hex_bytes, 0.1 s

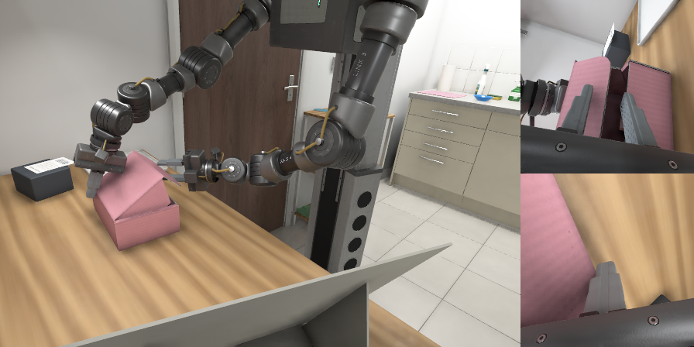R -418 391 720, -33 93 -14, -78 -35 -52, 0. L -253 358 812, -98 10 15, 11 99 7, 35. Base. Camera 468, 2 40 92, 100 -6 0

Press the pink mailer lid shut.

800800800800800800FFF7DB8188236BD8036F1A39800800800
